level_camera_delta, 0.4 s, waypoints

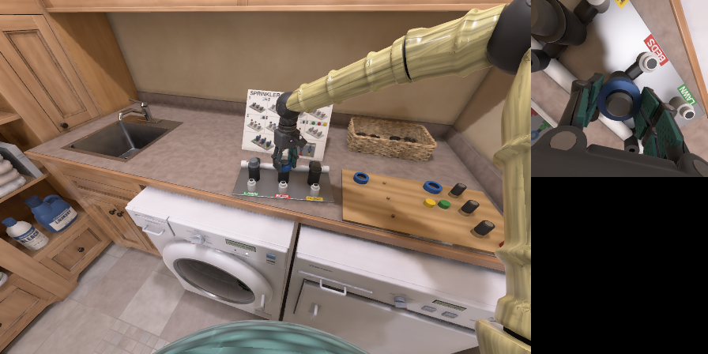R 76 460 627, 0 100 -1, -90 0 -44, 55. Base. Camera 558, 0 65 76, 100 0 0

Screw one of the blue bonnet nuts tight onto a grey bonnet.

R500503500500590500490 B500500500
